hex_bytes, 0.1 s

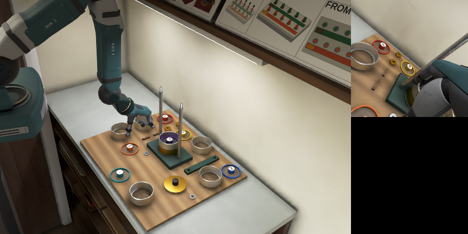R -106 811 1073, 1 100 3, 87 -2 50, 63, tips 15 -7 125, 15 98 126, 6 44 74. Base. Camera 928, 2 57 82, 100 -3 0

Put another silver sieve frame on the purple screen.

91A7CA82D7FC7F5741584800800800800800800800800800800800800
